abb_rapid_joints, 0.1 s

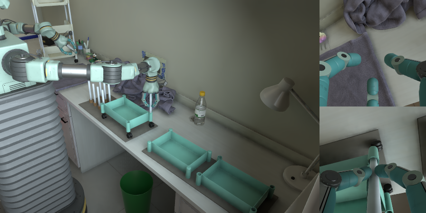R joints 85 42 -96 56 -117 97 -59, 606 -397 935, -1 1 -100, -72 -69 0, 7, tips 0 -10 144, 11 5 146, -11 6 145. L joints 85 70 -83 128 -151 84 -51, 530 334 1075, 67 0 -74, 0 -100 0, 39, tips 0 28 147, 24 -14 147, -24 -14 147. Torso joints 424. Base. Camera -264 -1387 1699, 59 62 -51, 73 -68 2
T_ROB_R: MoveAbsJ [84.9,41.8,-95.6,56.2,-117.1,96.7,-58.8], vmax, fine, tool0;
T_ROB_R: g_MoveTo 7.2;
T_ROB_R: Set_thumb [0.0,-10.0,144.4];
T_ROB_R: Set_index [10.8,5.5,145.8];
T_ROB_R: Set_middle [-11.1,6.3,145.4];
T_ROB_L: MoveAbsJ [85.0,70.2,-83.0,127.6,-151.2,84.2,-51.4], vmax, fine, tool0;
T_ROB_L: g_MoveTo 39.5;
T_ROB_L: Set_thumb [0.0,27.5,146.8];
T_ROB_L: Set_index [24.1,-13.8,146.8];
T_ROB_L: Set_middle [-24.1,-14.1,146.8];
Set_torso [423.8];
Set_base [0.0,0.0,0.0];

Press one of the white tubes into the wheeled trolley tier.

T_ROB_R: MoveAbsJ [82.8,41.3,-95.1,55.0,-116.8,94.6,-58.5], vmax, fine, tool0;
T_ROB_R: g_MoveTo 6.8;
T_ROB_R: Set_thumb [0.0,4.3,136.0];
T_ROB_R: Set_index [-15.2,-3.5,128.8];
T_ROB_R: Set_middle [13.9,-4.7,127.4];
T_ROB_L: MoveAbsJ [85.0,70.1,-83.0,127.6,-151.2,84.2,-51.4], vmax, fine, tool0;
T_ROB_L: g_MoveTo 40.2;
T_ROB_L: Set_thumb [0.0,27.8,146.9];
T_ROB_L: Set_index [24.4,-14.1,147.1];
T_ROB_L: Set_middle [-24.4,-14.4,147.1];
Set_base [0.0,0.1,0.0];
